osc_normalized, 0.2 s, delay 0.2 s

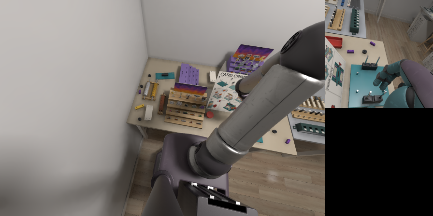R 411 -275 228, 26 -13 -96, -44 -90 0, 36, tips 15 22 124, 24 72 125, 6 73 125, -10 40 66, -21 39 59. Base. Camera 2 165 880, 42 8 -90, 19 -98 0

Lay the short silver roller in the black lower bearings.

[0.044, 0.160, 0.061, -0.010, 0.015, 0.236, 0.25, 0.000, 0.000, 0.000, 0.000, 0.000, 0.000, 0.000, 0.000, 0.000, 0.000, 0.000, 0.000, 0.000, 0.000, 0.000, 0.000, 0.000, 0.000]
